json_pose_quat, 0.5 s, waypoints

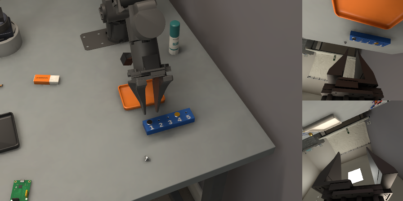R 266 -324 905, 96 22 -16, -19 97 17, 75. L 380 285 839, 70 -6 -71, 5 100 -4, 25. Camera 977 91 1593, -62 20 -76, 32 95 0
{"right": {"position": [0.266, -0.324, 0.905], "rotation": [0.635, -0.018, 0.761, 0.128], "gripper": 0.075}, "left": {"position": [0.380, 0.285, 0.839], "rotation": [0.380, 0.017, 0.924, -0.028], "gripper": 0.025}}

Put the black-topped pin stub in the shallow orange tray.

{"left": {"position": [0.380, 0.285, 0.838], "gripper": 0.021}}
